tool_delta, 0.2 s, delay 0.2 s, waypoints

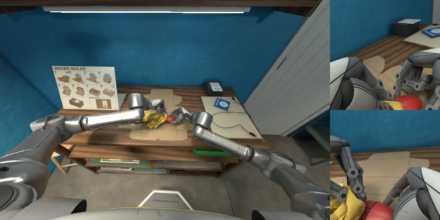R 44 581 455, -71 70 2, 3 -1 100, 28, tips 14 21 133, 16 82 135, 7 47 74, -11 45 66. L -4 546 463, 39 92 -11, -40 6 -91, 0, tips 18 -45 134, 26 -55 136, 6 -52 136, -11 -48 130. Base. Head 3 47. Camera 1429, 0 74 68, 100 0 0

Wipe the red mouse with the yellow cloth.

R496499504500500501484t502507499i501486498m500500499r500500498 L499498500498499498500t502481493i496515494m500507496r500499500 B500500499
